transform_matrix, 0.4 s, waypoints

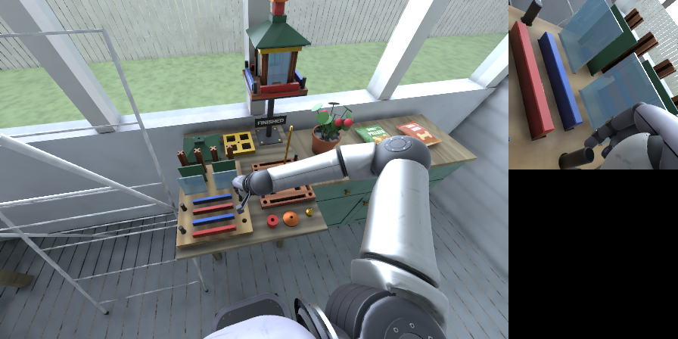R 478 -68 853, 1 0 -100, 90 43 1, 14, tips 13 21 104, 12 58 105, 5 36 62, -9 34 55. Base. Head -15 51. Camera 124 -22 1439, 61 -17 -78, -27 -96 0
matrix: -0.433 0.901 0.006 0.478 0.901 0.433 0.004 -0.068 0.001 0.007 -1.000 0.853; gripper: 0.014; thumb: 0.013 0.021 0.104; index: 0.012 0.058 0.105; middle: 0.005 0.036 0.062; ring: -0.009 0.034 0.055
base: 0.000 0.000 0.000
head: -0.269 0.890

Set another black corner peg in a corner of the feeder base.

matrix: -0.433 0.901 0.007 0.478 0.901 0.433 0.005 -0.068 0.001 0.008 -1.000 0.853; gripper: 0.005; thumb: 0.013 0.026 0.104; index: 0.014 0.050 0.105
